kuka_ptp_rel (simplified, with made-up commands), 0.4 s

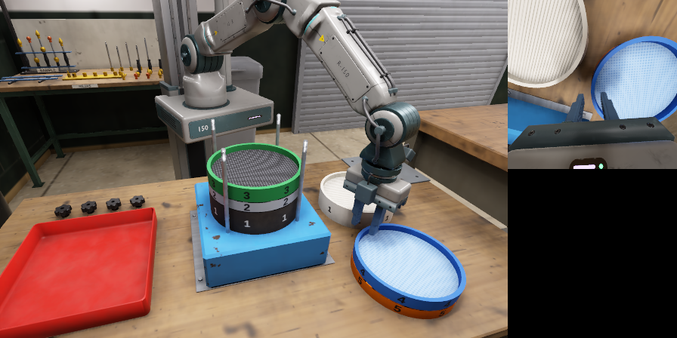R joints -5 62 2 68 -2 49 -89, 702 62 69, 0 -1 -100, 100 10 0, 30. Torso joints 545. Base. Camera 943 -386 461, -72 48 -50, 55 83 1

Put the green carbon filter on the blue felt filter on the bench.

PTP_REL {A1 0.77, A2 -12.14, A3 -0.53, A4 7.54, A5 0.83, A6 4.45, A7 3.93}
